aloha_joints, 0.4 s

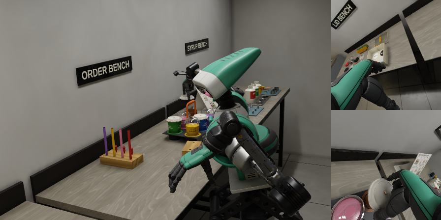R joints 112 104 -72 73 -122 85 -147, 307 -794 227, 0 1 -100, 33 -94 -1, 62, tips 15 -5 125, 15 101 125, 6 44 68, -10 42 61, -22 40 55. L joints -44 46 114 121 103 -106 -11, 196 521 260, 0 0 -100, -100 0 0, 96, tips 15 12 123, 21 -106 124, 4 -106 125, -13 -107 122, -28 -104 102. Torso joints 175. Base. Camera 133 1493 751, 13 -96 -26, -99 -12 -5
[-0.774, 0.798, 1.981, 2.112, 1.805, -1.858, -0.188, 1.00, 0.015, 0.012, 0.123, 0.021, -0.106, 0.124, 0.004, -0.106, 0.125, -0.013, -0.107, 0.122, -0.028, -0.104, 0.102, 1.961, 1.816, -1.263, 1.276, -2.128, 1.480, -2.568, 0.64, 0.015, -0.005, 0.125, 0.015, 0.101, 0.125, 0.006, 0.044, 0.068, -0.010, 0.042, 0.061, -0.022, 0.040, 0.055, 0.175, 0.000, 0.000, 0.000]

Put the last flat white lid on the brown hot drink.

[-0.774, 0.798, 1.981, 2.112, 1.805, -1.858, -0.188, 1.00, 0.015, 0.012, 0.123, 0.021, -0.106, 0.124, 0.004, -0.106, 0.125, -0.013, -0.107, 0.122, -0.028, -0.104, 0.102, 1.887, 1.898, -1.418, 1.271, -2.076, 1.289, -2.462, 0.49, 0.015, 0.001, 0.125, 0.015, 0.096, 0.126, 0.006, 0.044, 0.068, -0.010, 0.042, 0.060, -0.021, 0.040, 0.055, 0.175, 0.000, 0.000, 0.000]
